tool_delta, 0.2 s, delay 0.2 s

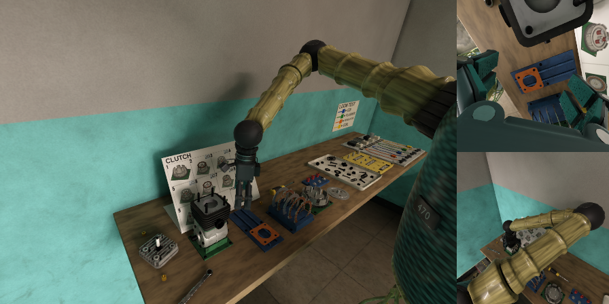R 65 448 611, -1 100 0, 3 0 100, 104. Base. Camera 642, 2 41 91, 100 -4 0

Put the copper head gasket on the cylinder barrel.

R415515553500500569500 B500500500
